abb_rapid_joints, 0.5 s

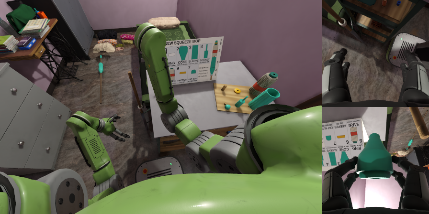R joints -21 17 49 90 95 148 43, 609 -99 1098, 69 -14 -71, 19 98 -2, 72, tips 18 -45 147, 18 43 146, -18 41 146, -18 -43 146. L joints 15 -26 39 107 141 155 130, 388 173 800, 14 -39 -91, -95 -32 -1, 126, tips 18 74 147, 18 -74 147, -18 -74 147, -18 74 147. Torso joints 628. Base. Camera 99 -15 1459, 50 -12 -86, -23 -97 0
T_ROB_R: MoveAbsJ [-20.8,16.6,48.7,89.6,95.2,148.3,42.7], vmax, fine, tool0;
T_ROB_R: g_MoveTo 72.3;
T_ROB_R: Set_thumb [18.5,-45.3,146.5];
T_ROB_R: Set_index [18.4,43.0,146.3];
T_ROB_R: Set_middle [-18.4,41.1,146.4];
T_ROB_R: Set_ring [-18.4,-43.4,146.3];
T_ROB_L: MoveAbsJ [15.1,-25.8,38.9,107.2,141.0,155.3,129.9], vmax, fine, tool0;
T_ROB_L: g_MoveTo 126.1;
T_ROB_L: Set_thumb [18.4,74.0,146.6];
T_ROB_L: Set_index [18.4,-74.1,146.5];
T_ROB_L: Set_middle [-18.4,-74.1,146.5];
T_ROB_L: Set_ring [-18.4,74.1,146.5];
Set_torso [627.5];
Set_base [0.0,0.0,0.0];

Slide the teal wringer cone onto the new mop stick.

T_ROB_R: MoveAbsJ [-32.4,33.1,38.6,79.2,100.0,141.1,51.2], vmax, fine, tool0;
T_ROB_R: g_MoveTo 57.3;
T_ROB_R: Set_thumb [18.4,-27.7,144.6];
T_ROB_R: Set_index [18.4,16.7,142.0];
T_ROB_R: Set_middle [-18.4,15.5,141.6];
T_ROB_R: Set_ring [-18.4,-15.6,141.6];
T_ROB_L: MoveAbsJ [15.2,-25.8,38.9,107.2,141.0,155.4,129.8], vmax, fine, tool0;
Set_base [0.0,0.1,0.0];
